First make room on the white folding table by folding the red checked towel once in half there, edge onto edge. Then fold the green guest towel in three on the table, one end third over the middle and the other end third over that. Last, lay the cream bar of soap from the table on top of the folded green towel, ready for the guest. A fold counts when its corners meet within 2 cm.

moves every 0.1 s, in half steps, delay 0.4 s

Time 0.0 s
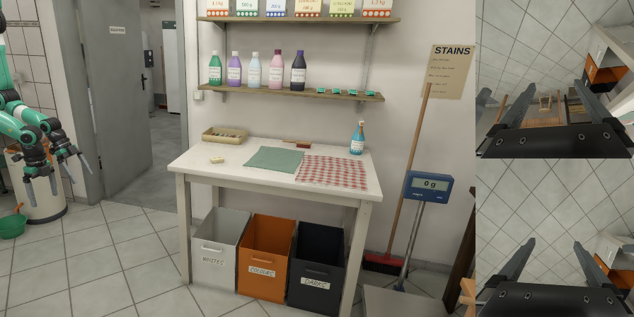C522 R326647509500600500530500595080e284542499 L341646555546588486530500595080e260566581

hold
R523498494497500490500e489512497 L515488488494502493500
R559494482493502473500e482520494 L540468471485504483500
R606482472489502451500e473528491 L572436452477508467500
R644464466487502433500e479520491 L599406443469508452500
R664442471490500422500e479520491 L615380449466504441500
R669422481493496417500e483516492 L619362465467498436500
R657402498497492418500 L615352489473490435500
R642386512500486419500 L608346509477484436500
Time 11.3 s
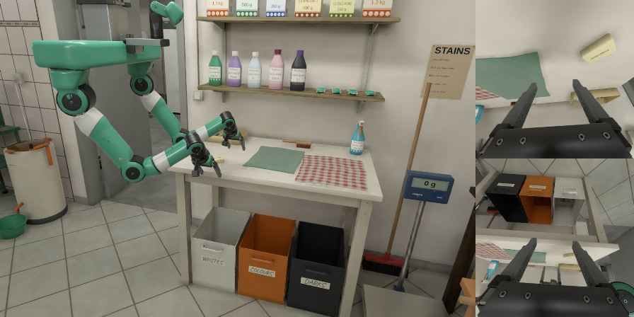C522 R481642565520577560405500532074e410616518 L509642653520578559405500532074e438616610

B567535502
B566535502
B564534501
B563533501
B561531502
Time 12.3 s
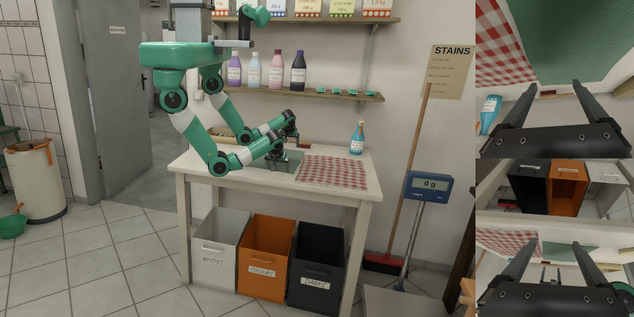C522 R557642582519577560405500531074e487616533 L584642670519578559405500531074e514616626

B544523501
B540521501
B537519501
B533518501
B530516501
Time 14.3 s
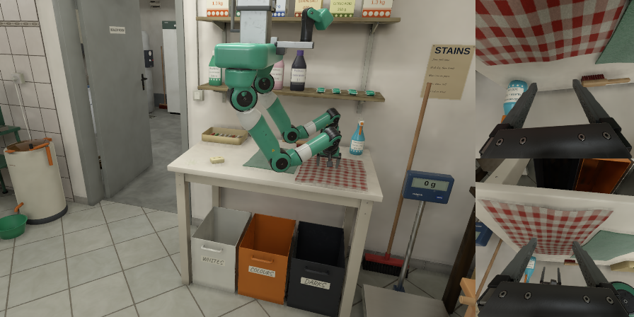C522 R614643595519577561405500530074e548616547 L640643683519578559405500531074e574616640

R521560501501502498500 L522560505
R511550501 L511552503
R504544501 L504544501
R502536499 L502536499
R499530498 L500528500
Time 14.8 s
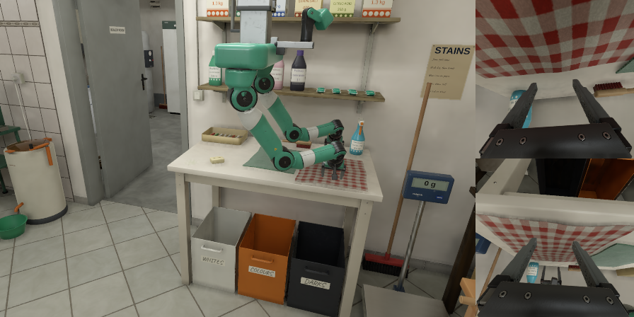C522 R621658596520576562405500531074e550614546 L648658685520577561405500532074e576615640

L500518500
hold
R498514499
hold
hold
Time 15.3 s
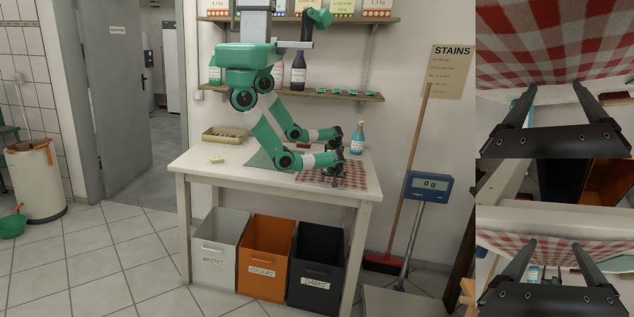C522 R623665596521575563405500531074e551614546 L650665685521576561405500532074e577614640

R498510499496502501490 L498510499498500501490
R498506499496502501490 L498506499498500501490
R498506499496500501490 L498504499498500501490
R495506497498500501490 L496506499498500501490
R495506497498500501490 L496506499498500501490
R495506497498500501490 L496506499498500501490
L498506499498500501490
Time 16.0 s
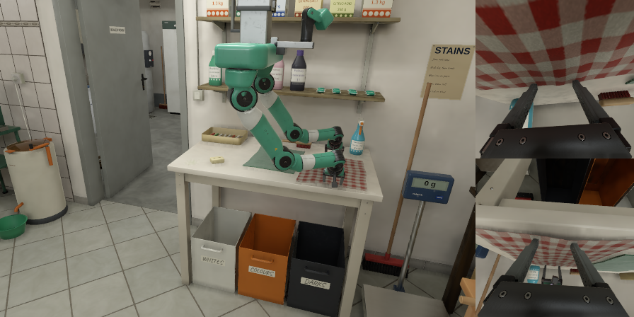C522 R623665596521575563405500532065e551614546 L650665685521576562405500532067e577614640

R498506499498500501497
L498506499500500500497
hold
hold
hold
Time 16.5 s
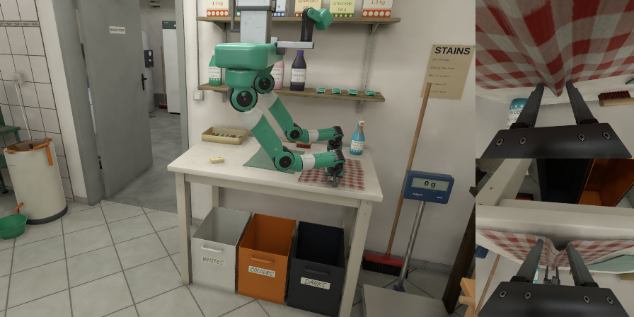C522 R623665596521575563405500531046e551614546 L650665685521576561405500532046e577614640

R498506499498500501490 L496506499498500501490
R498506499498500501490 L496506499498500501490
R498506499498500501495 L496506499498500501496
hold
hold
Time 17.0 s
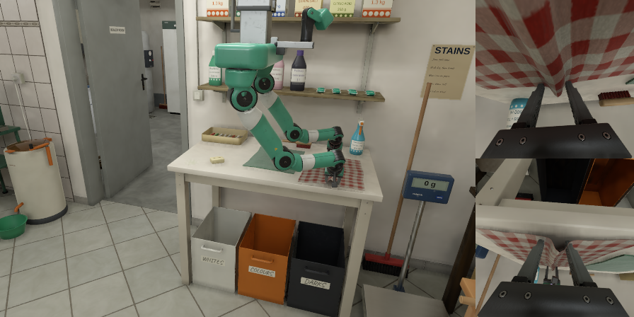C522 R623665596521575562405500531043e551614546 L650665685521576562405500532043e577614640

hold
R497506497499500502490 L498506499499500502490
R497506497499500502490 L498506499499500502490
R497506497498500501494 L498506499498500501494
hold
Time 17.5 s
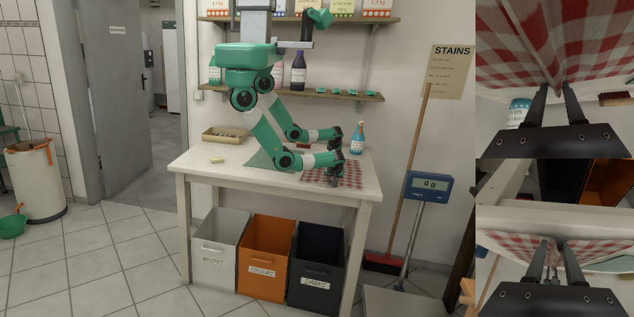C522 R623665596521575562405500531029e551614546 L650665685521576562405501532030e577614640

hold
hold
hold
hold
R498506499499502502493 L498506499501500502493
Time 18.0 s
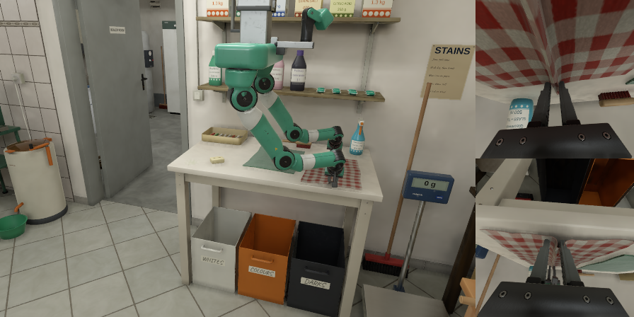C522 R623665596521575562405500531019e551614546 L650665685521576561405500532015e577614640

R498506499499502502493 L498506499501500502493
L498506499499500502493
L498506499498500501500
hold
hold
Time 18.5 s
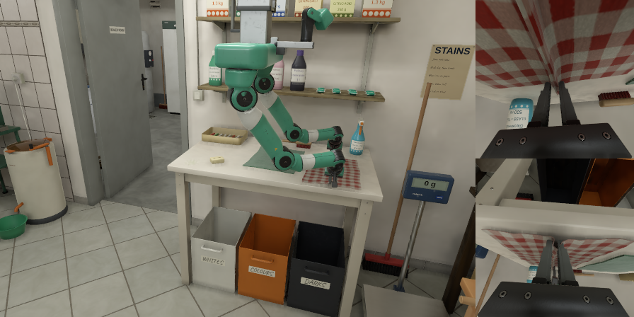C522 R623665596521575562405500531007e551614546 L650665685521576562405500532014e577614640

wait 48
R509462494500502500500 L507462496500504500500
R520418491502506499500 L519418493502508499500
R534382489503510497495 L534384489504512499495
R542380487504510499500 L544380486504512499500
R548390485504510499500 L547392483504510499500
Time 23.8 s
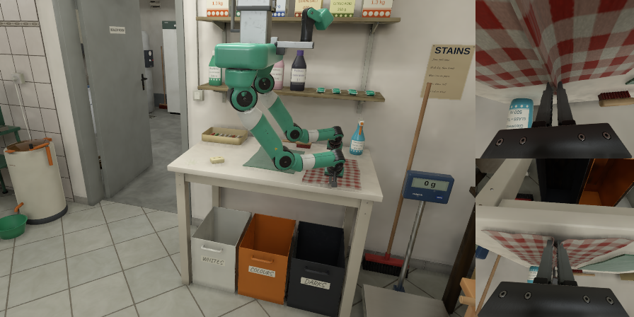C522 R623665596521576562405500532007e551614546 L650665685521576561405500532006e577614640

R553400482504510499500 L555400481506510498500
R567410480506510498500 L567408480506510498500
R578418475506510498500 L579416477506512498500
R595422469506510498500 L594422471503512497500
R603426467503512497500 L605428466503512497500
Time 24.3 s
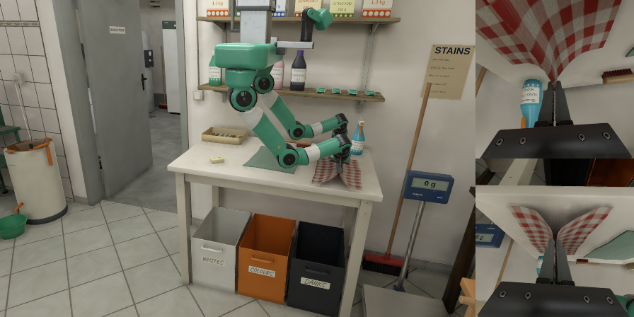C522 R630642593526574562408500538002e558608546 L657642682527575561408500540002e584609639

R607436466503512497500 L607436466503512497500
R597446468501510498500 L599444466503510497500
R572464475501508498500 L572464475501508498500
R542484485 L542484485
R508518498 L508518498
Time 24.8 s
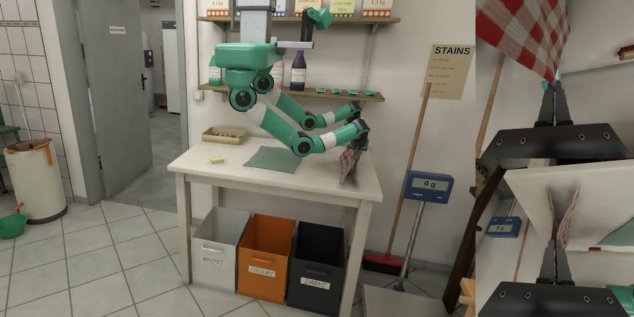C522 R647626588531571563410499544002e570596544 L674626678532572561411500546002e596596637

R485546504500498500500 L485546506500500500500
R470566510498496501500 L468568511500498500500
R458576513 L458576513498496501500
R450580515498494501500 L450580515498494501500
R442584517497492503500 L444582517497492503500
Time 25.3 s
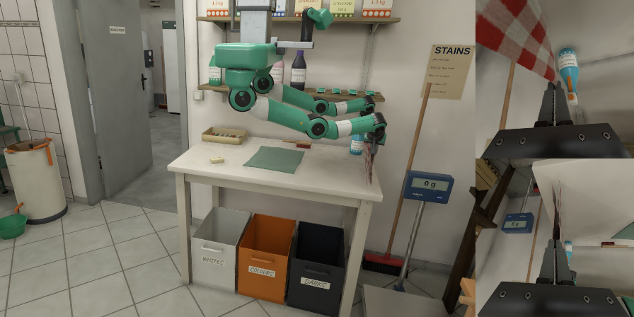C522 R661619583535570562413500549002e579579542 L688619673536571561414500550002e606579635

R437586519497490503500 L437586519497490503500
R433586520497490503500 L433586520497488503500
R427582521496488501500 L427584523497486503500
R424578524494488502500 L423578522495486503500
R418574526494486502500 L418574526494484502500
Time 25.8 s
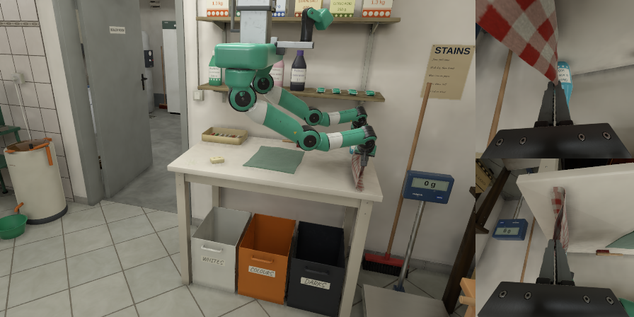C522 R652635586532571562411500545002e572592543 L679635675533572561412500548002e598593636

R416570526495484503500 L414568527492484502500
R417558524497486503500 L418560526494486502500
R427546521497490503500 L427546521497490503500
R439534518 L441532518
R452522515498498501522 L452522515501498502521
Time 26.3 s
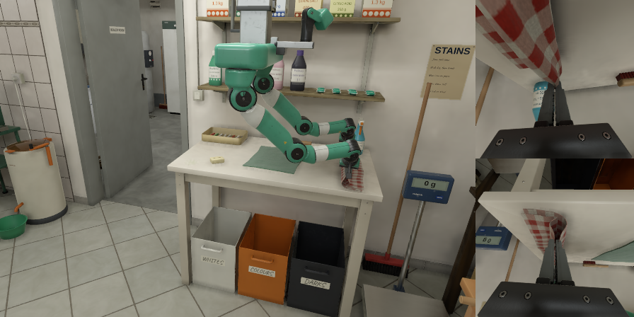C522 R636653591526574562407500538002e561606545 L664652680526574561408500539002e588606638

R470512510 L471510510500500500500
L485504504
L496500501
R502498499
hold
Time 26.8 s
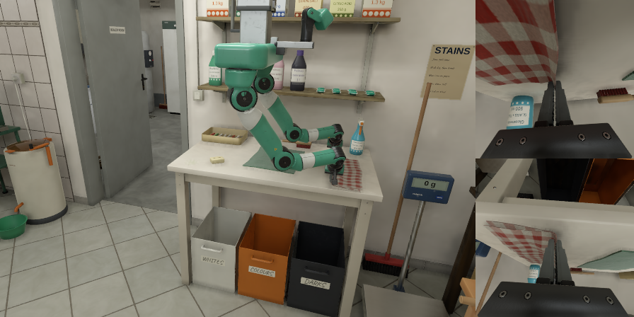C522 R621662595521576562405500532006e548616546 L648662685521576561405500533002e575616640

R500498500500500500518 L500500500500500500518
L500498500
R496498501 L496498501500500500506
R481498505 L481496505
R464496512 L464498512
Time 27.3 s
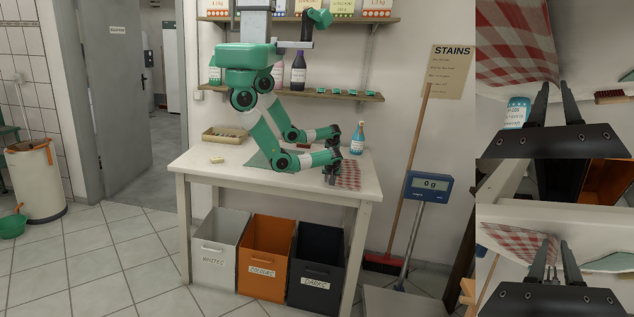C522 R619663596520576562405500531024e548616546 L647663685521576561405500533023e574616640

R454498514 L456496514
R460494513500500500508 L460494513500500500508
R471478508 L471478510
R481456507502500499519 L479458508500500500511
R487432505 L487432505
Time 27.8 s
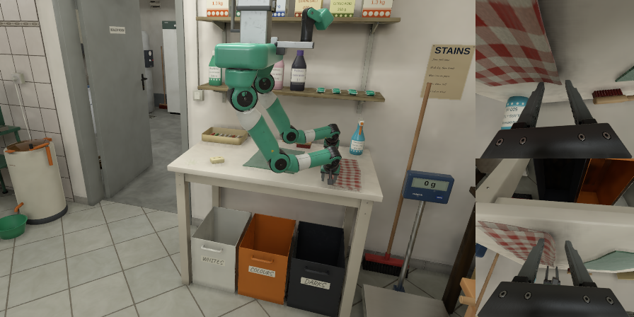C522 R617662597521576562405500532042e545617546 L644662686521576561406500533043e572617640

R493418504 L492418502
R496434501 L496434501
L498464501
hold
hold
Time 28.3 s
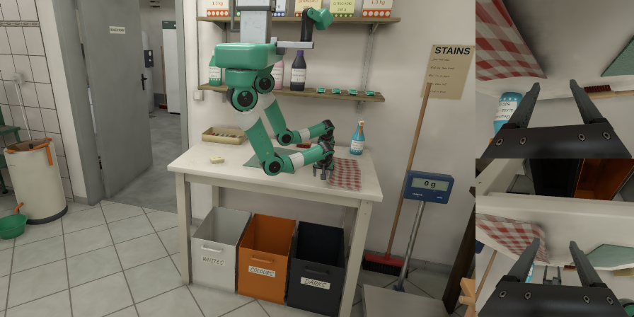C522 R610656599521576562405500532062e540620547 L637656688522577561406501533062e566620641

hold
R540506494498506501497 L536508480500506500497
R577514486498512501496 L570516461500512500495
R610522479498518501500 L601522445500516500500
R614528478498518501500 L603526442500518500500
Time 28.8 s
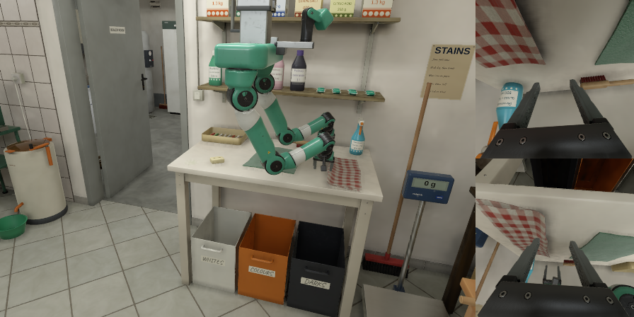C522 R610648599521576562405500532062e542619547 L637648688522577561406500533062e568619641

R602534479498516501500 L592532447500516500500
R590536481498514501500 L583536455500514500500
R572538483499510498500 L569538465498510499500
R556542485 L554542476
R540546487499504498500 L539546484498504499500
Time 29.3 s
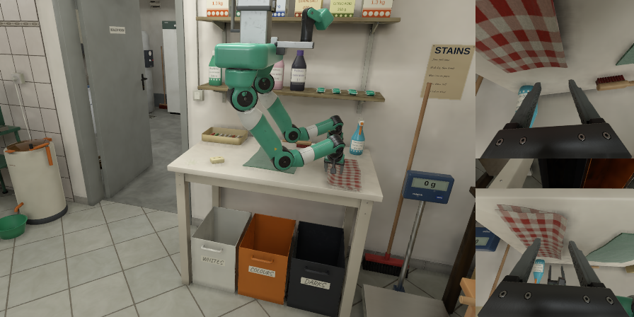C522 R625651596525576560408499539058e552613548 L651651681526576559408500540057e576615639

R530546490 L528546489
R517538494 L517538494
R507526496 L505526497
R494514493 L495514495
R485508491 L483506492
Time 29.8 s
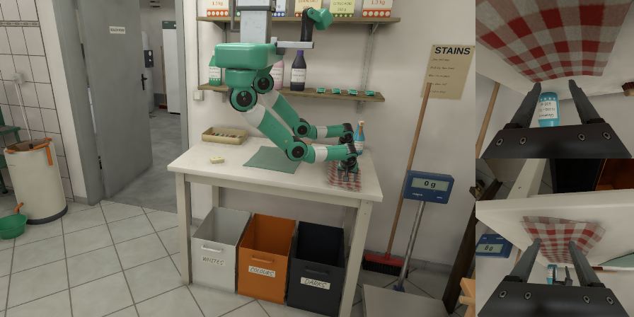C522 R640659593529576558410500545058e564603547 L665659674529576557411500546057e587606636

R479504489498500501497 L477504490500500500497
R476502488 L474504488
R483502490 L481504491
hold
R495502497
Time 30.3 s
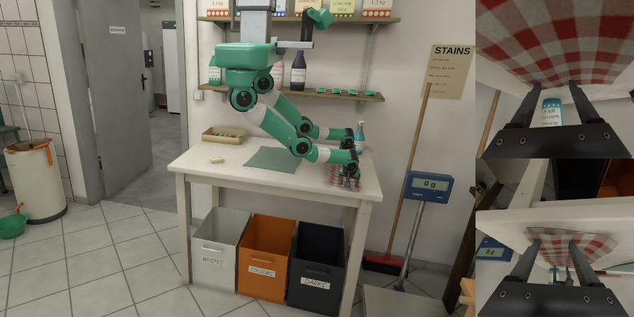C522 R642665592529576558411500545058e566600547 L666664672530576557411500546057e589605636

hold
hold
L496502499499500502503
hold
hold
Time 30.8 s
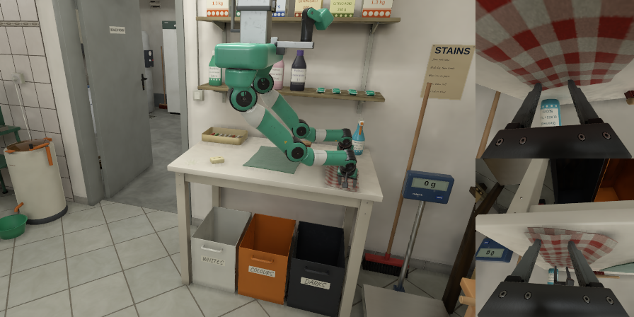C522 R639665590529576557411500545055e562604546 L663664671530576557411501546054e585608635

L498504501500500500497
hold
L498504499500500500490
hold
L498502499500500500509
